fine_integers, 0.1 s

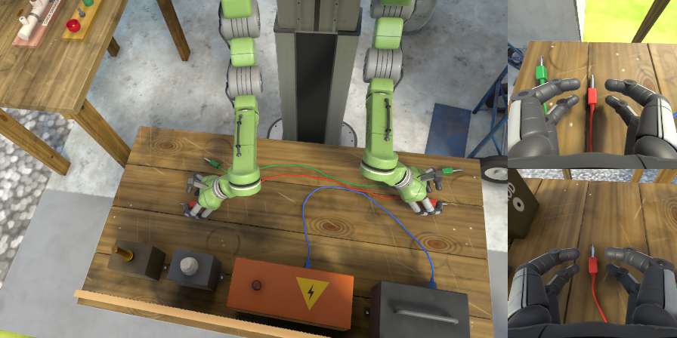R 522 -307 42, 8 -73 -68, -99 -11 0, 32, tips 18 -24 131, 18 24 131, -18 30 147, -18 -30 147. L 423 379 41, 1 72 -69, 100 -1 0, 31, tips 18 23 130, 18 -24 130, -18 -29 147, -18 30 147. Base. Camera 844 59 1041, -40 -18 -90, -17 98 -12
52157,-30698,4184,18413,-16448,8084,3170,1842,-2378,13058,1842,2392,13066,-1842,2975,14687,-1842,-2962,14685,42302,37927,4083,-17581,-17318,-7488,3102,1842,2345,13019,1842,-2357,13044,-1842,-2925,14661,-1842,2955,14661,0,0,0

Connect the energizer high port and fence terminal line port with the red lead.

52123,-30694,3018,18510,-16377,8113,3162,1842,-2371,13058,1842,2400,13058,-1842,2968,14694,-1842,-2969,14691,42328,38005,2913,-17646,-17330,-7536,3159,1842,2339,13019,1842,-2371,13079,-1842,-2871,14590,-1842,2944,14667,0,-5,0
